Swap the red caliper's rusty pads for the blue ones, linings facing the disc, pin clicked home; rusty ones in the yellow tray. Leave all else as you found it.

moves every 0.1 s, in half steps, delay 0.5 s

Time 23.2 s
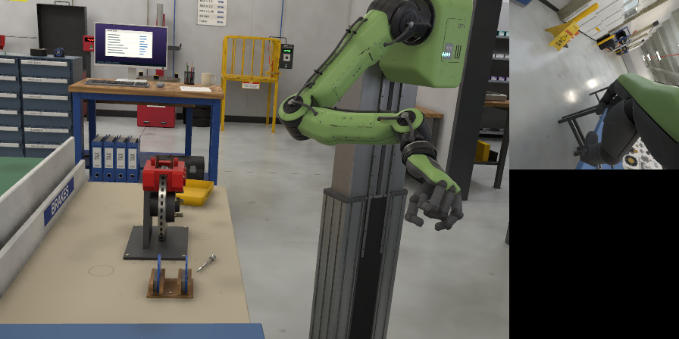C515 R589581470471587460552479417018t517524607i517570608m506544574r490540566e534547555

R498500500 B493499530
B494499526
B495499521
B497499515
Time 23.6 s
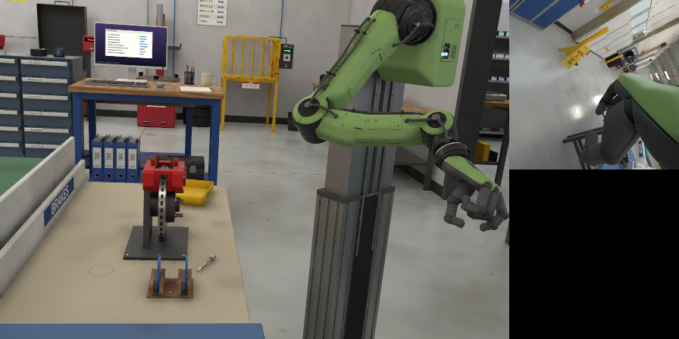C515 R608581473477587456563479425018t517524607i517570608m506544574r490540566e541547550

B498499510
hold
R500500500
hold
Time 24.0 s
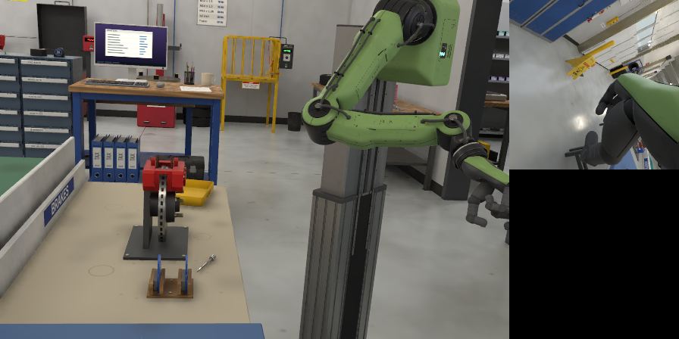C515 R618581476481587454569479431018t517524607i517570608m506544574r490540566e545546547

hold
B500500500
B496500496
B490500488
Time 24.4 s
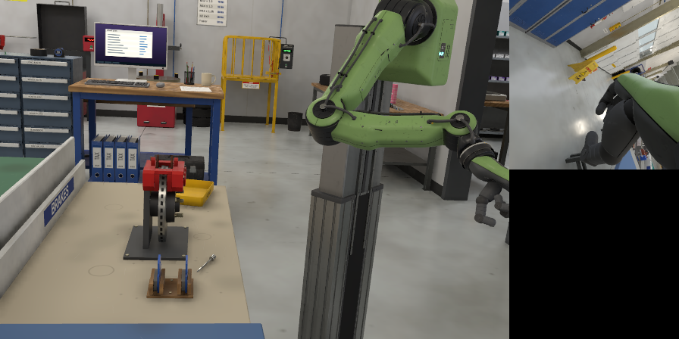C515 R621581476482587454571479432018t517524607i517570608m506544574r490540566e545546546

B482500475
R494498504 B474501462
B466502451
R492496504 B459503442
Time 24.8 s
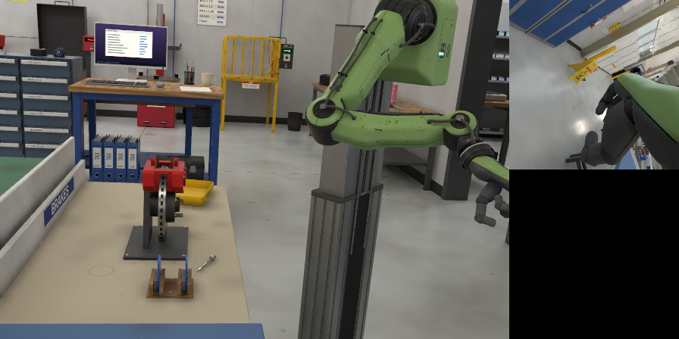C515 R621581477482587454571479432018t517524607i517570608m506544574r490540566e545546546

B453504435
R498498504 B447505429
B442505426
B438506423
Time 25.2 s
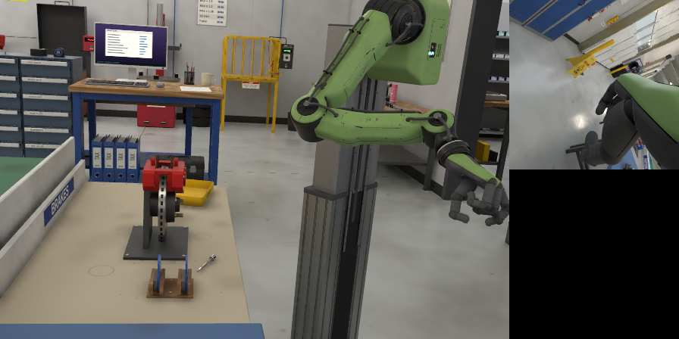C515 R601581483478587456565479427018t517524607i517570608m506544574r490540566e531546559

B435507419
B433507418
R500496502 B432507420
B432507421
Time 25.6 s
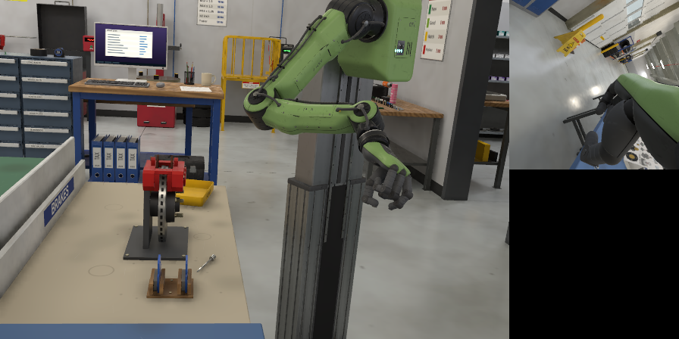C515 R557581502470587461550479416018t517524607i517570608m506544574r490540566e502546590

B432507422
B433507425
B437506429
B440506434
